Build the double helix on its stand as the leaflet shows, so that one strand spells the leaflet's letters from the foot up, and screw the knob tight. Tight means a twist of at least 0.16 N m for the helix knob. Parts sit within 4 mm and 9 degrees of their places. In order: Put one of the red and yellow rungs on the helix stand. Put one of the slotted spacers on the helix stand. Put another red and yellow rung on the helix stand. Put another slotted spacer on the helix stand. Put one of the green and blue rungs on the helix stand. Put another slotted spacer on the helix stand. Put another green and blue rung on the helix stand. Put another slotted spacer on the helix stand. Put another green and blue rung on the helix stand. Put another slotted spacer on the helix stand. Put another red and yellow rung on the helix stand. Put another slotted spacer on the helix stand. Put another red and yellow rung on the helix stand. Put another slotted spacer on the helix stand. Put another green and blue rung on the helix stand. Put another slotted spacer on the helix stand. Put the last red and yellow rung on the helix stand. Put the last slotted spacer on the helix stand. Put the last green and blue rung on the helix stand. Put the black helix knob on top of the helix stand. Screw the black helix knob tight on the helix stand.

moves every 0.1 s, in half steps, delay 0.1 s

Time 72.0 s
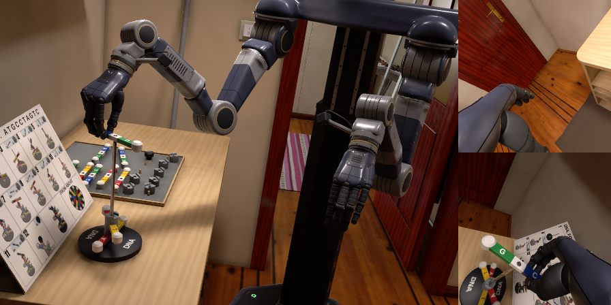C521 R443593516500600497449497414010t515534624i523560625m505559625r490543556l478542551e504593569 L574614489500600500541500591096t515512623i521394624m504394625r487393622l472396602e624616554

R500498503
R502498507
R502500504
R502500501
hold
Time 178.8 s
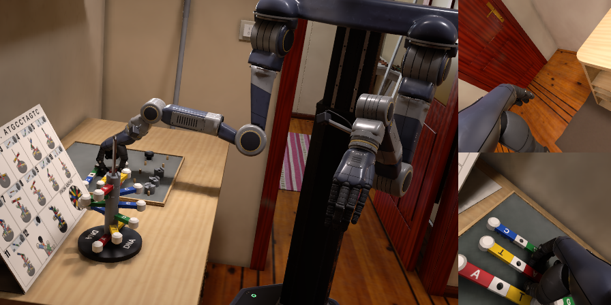C521 R430658607500600500401500511022t515528624i524565625m506565625r490540566l479539559e532616596 L574614489500600500541500591096t515512623i521394624m504394625r487393622l472396602e624615554

Rt500504500i500495500m500495500
Rt500499500m500495500
Rt500501500i499499500m500499500
Rt501511497i499495498m500496498r500500498l500500499
Rt502521493i498492497m499493496r500500497l500500497
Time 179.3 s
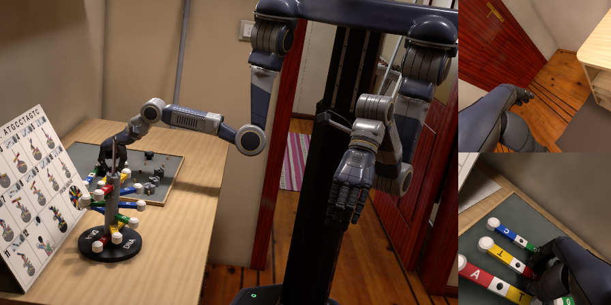C521 R430658607500600500401500511014t515530625i524559626m506559626r490540566l479539559e532616596 L574614489500600500541500591096t515512623i521394624m504394625r487393622l472396602e624615554

Rt503527489i498488495m499489494l501500497
Rt503525490r500500497
Ri498487495m499488494r500500497l501501498
Rl501500498
Rr500500497l500500498
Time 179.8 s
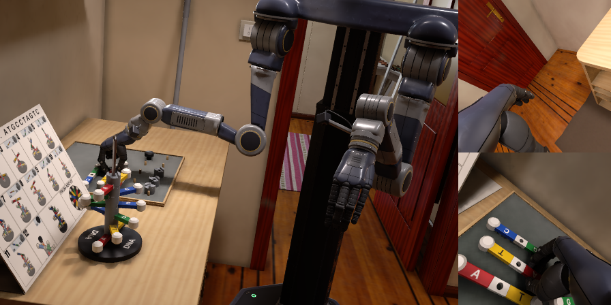C521 R430658607500600500401500511010t515534624i524559625m506559625r490540562l479539556e532616596 L574614489500600500541500591096t515512623i521394624m504394625r487393622l472396602e624615554

R502494501l500500498
R502476501r500501497l500500498
R501452498
R504422485500498500500t502524490r500501498l500501498
R507402470500496500500
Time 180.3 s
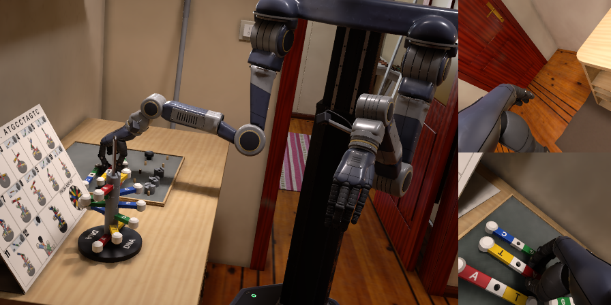C521 R430652606500600500401500511010t515534624i524559625m505559625r490540559l479540553e531615595 L574614489500600500541500591096t515512623i521394624m504394625r487393622l472396602e624615554

R510398448500490500500
R512398432500484500500r500501499l500501499e473480451
R513398428500480500500
R515400426500480500500
R513400428498480499500t502524491r499501499
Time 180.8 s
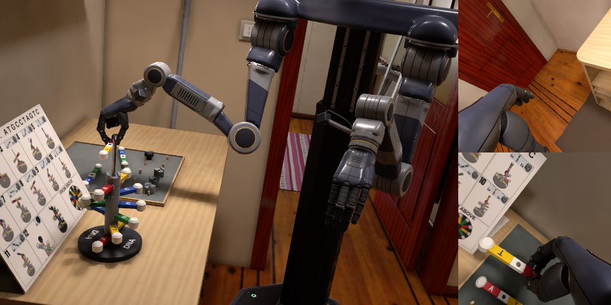C521 R432625591499600500400499499010t515534624i524559625m505559625r490542557l478541551e525611585 L574614489500600500541500591096t515512623i521394624m504394625r487393622l472396602e624615554

R513400428498480499500
R513400428500480500500
R512400427500480500500
R514404423500480500500
R515410416500480500500
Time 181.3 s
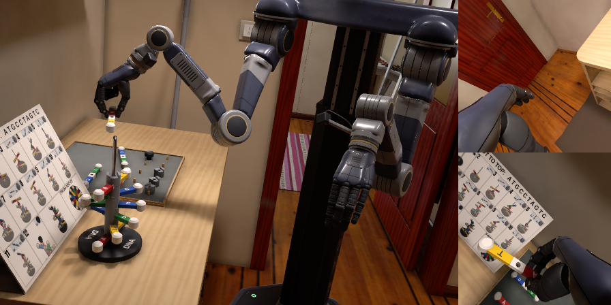C521 R435597570499600500402500480010t515534624i524559625m505559625r489542556l478542551e514599570 L574614489500600500541500591096t515512623i521394624m504394625r487393622l472396602e624615554

R517428405498480499500e490444450
R519450393498480499500
R521480385500484500500
R521506385500488500500
R521522390
